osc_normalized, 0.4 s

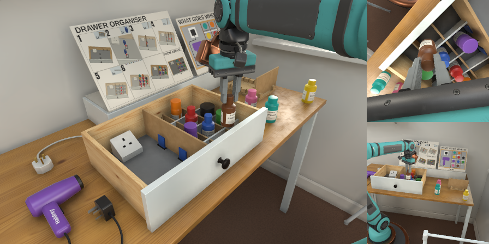R 417 -1 201, 0 0 -100, 4 100 0, 23. Base. Camera -120 281 500, 82 -22 -53, -29 -96 -4

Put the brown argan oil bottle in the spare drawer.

[0.007, 0.001, -0.443, 0.000, 0.000, 0.000, 1.00, 0.000, 0.000, 0.000]
